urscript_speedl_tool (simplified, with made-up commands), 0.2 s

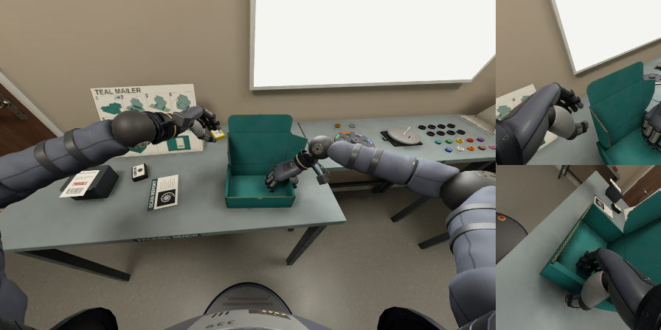R 134 542 366, 7 100 1, -100 7 -2, 62, tips 15 8 124, 21 85 125, 4 86 125, -12 86 121, -27 88 109. L -104 313 420, 49 83 28, -14 39 -91, 27, tips 15 -25 124, 21 -67 126, 4 -67 125, -12 -68 122, -28 -70 109. Base. Head 0 48. Camera 1411, 0 74 67, 100 0 0

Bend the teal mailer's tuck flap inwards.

right: speedl(in_tool([-0.001, 0.002, 0.001, -0.01, -0.01, 0.02]), a=5)
right: rq_move(88)
right: set_thumb([0.000, 0.000, 0.000])
right: set_index([0.000, 0.000, 0.000])
right: set_middle([0.000, 0.000, 0.000])
right: set_ring([0.000, 0.000, 0.000])
right: set_little([0.000, 0.000, 0.000])
left: speedl(in_tool([0.167, -0.077, -0.044, 0.32, -0.63, 0.06]), a=5)
left: rq_move(186)
left: set_thumb([0.000, 0.021, 0.008])
left: set_index([0.000, -0.017, 0.005])
left: set_middle([0.000, -0.006, 0.005])
left: set_ring([0.000, 0.000, 0.000])
left: set_little([0.000, 0.000, 0.000])
set_base([0.000, 0.000, 0.00])
set_head([0.00, 0.00])
